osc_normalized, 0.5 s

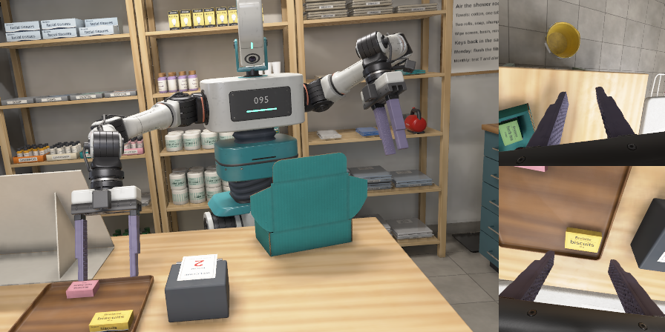R 671 -489 106, 42 -10 -90, 23 97 0, 89. L 607 189 264, 41 0 -91, 91 0 41, 46. Base. Camera 1543 -413 497, -94 24 -23, 26 96 -7

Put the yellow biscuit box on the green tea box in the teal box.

[0.011, -0.010, -0.071, 0.000, 0.000, 0.000, -0.38, 0.000, 0.000, 0.000, 0.000, 0.000, 0.000, 0.28, 0.000, 0.000, 0.000]
